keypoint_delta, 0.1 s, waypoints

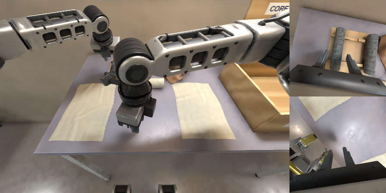R -20 321 177, 0 100 1, 31 0 95, 32. L -153 311 516, 0 90 44, 100 2 -4, 55. Base. Head 0 49. Camera 400, 0 75 66, 100 0 0

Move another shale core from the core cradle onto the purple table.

R497501495500500500500500500 L501516504498495509498498502 B500500500 E498500
